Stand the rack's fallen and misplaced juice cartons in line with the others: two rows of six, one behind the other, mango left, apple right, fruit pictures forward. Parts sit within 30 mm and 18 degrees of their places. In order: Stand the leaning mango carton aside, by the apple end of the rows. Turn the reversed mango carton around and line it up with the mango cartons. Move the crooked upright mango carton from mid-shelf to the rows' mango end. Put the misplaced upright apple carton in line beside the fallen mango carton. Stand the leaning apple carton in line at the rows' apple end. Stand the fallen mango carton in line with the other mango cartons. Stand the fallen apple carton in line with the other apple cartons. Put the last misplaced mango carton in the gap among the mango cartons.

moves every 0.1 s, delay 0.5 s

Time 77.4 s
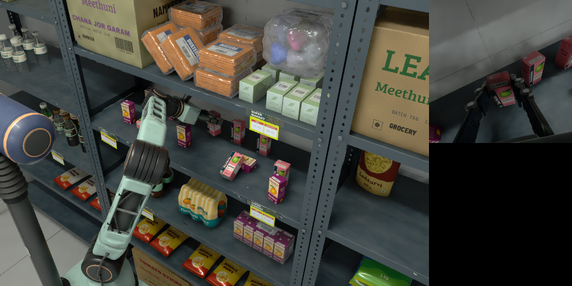C537 R497699560565555553564500423041e458650435

R505500456499490501500
R506507460498491502500
R504512469497493502500
R502517479497495502500
R502519486497496502500
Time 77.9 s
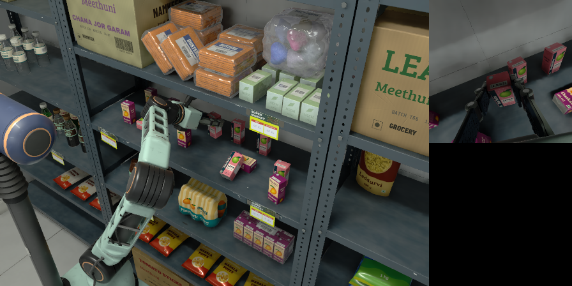C537 R497693545561551561571499430041e462653418

R502517491
R501513495499499501500
hold
R500502499
R499500500499500500500
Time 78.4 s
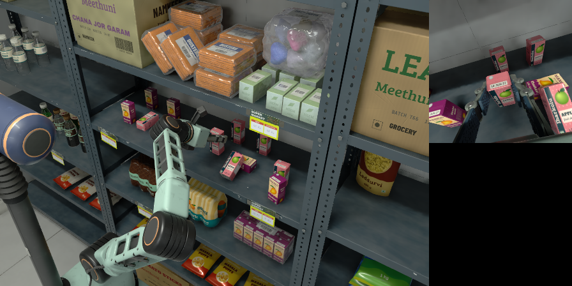C537 R499699528550556566580499440041e474669395

hold
hold
R500500500500500500524
hold
hold
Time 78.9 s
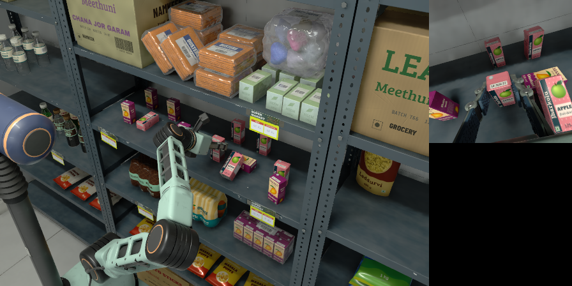C537 R500704526548557566581499442041e475672392

hold
hold
hold
R499499498
R494496490498500501500
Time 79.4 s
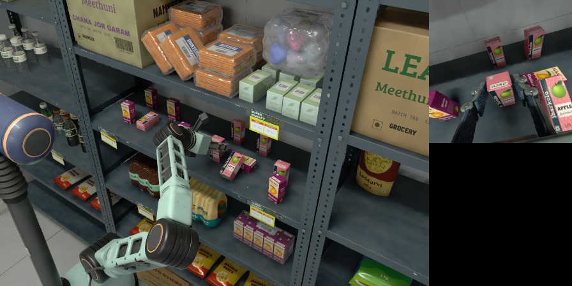C537 R500704526548558566581499442059e475672392

R488493482497500503504
R486491476495500504500
R488491472493500504506
R496492470493501505500
R506495470493501506500
R512499472493500506500
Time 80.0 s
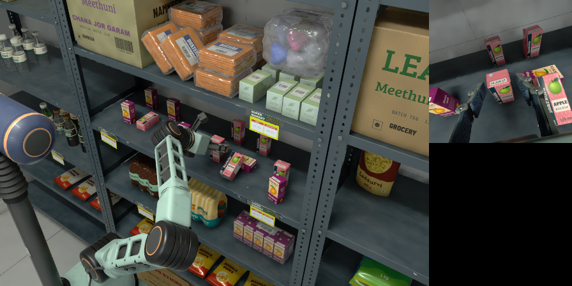C537 R497702522547560565581499442066e475673390

R514501477493500505500
R510501487
hold
hold
hold
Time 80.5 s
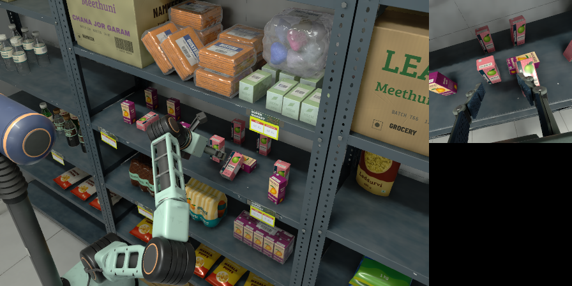C537 R496698508542570557581499441072e474676384

R507501491497501502500
R514502484495501504500
R517503487494501505500
R517506496493500505500
R515512506493500505500
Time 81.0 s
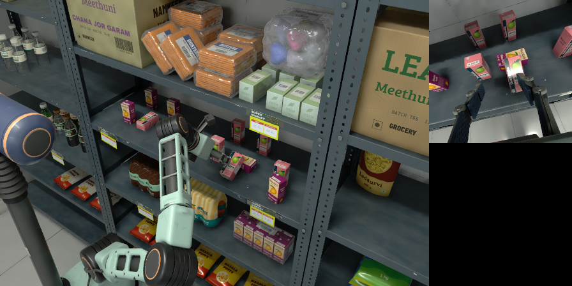C537 R499699503540574554581499441072e475678383

R514517512493500504500
R511518514495500503500
R509517514497500502486
R507513510498500501500
R505509507499500501500
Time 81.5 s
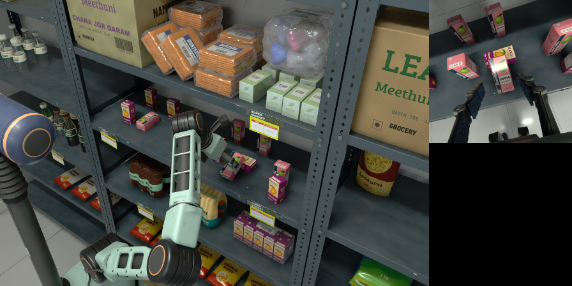C537 R506701499534582545580500441072e477678385

R503504503
hold
hold
R499500500500500500482
hold
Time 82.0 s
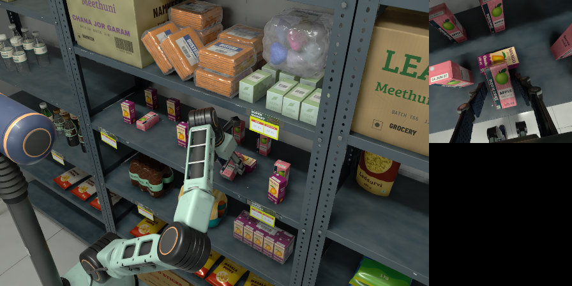C537 R512709505530587539581499441058e481676394

hold
hold
hold
R501498499501500499500
R501494499502499498500
